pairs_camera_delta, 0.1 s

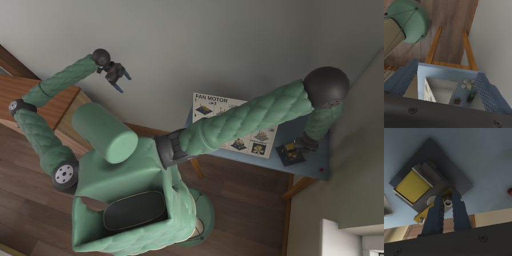R 620 131 1207, 15 47 87, 95 17 -25, 14. L -398 -259 1258, 34 51 79, 35 -85 39, 90. Base. Camera 1296, -15 -47 -87

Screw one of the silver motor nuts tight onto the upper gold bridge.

R: position x=-1 y=-3 z=-4 rotation rx=-0.5 ry=-1.6 rz=-2.8 | L: position x=+1 y=+0 z=+0 rotation rx=+0.0 ry=-0.1 rz=+0.0 | base forward=+0 left=+0 turn_left=+0.0
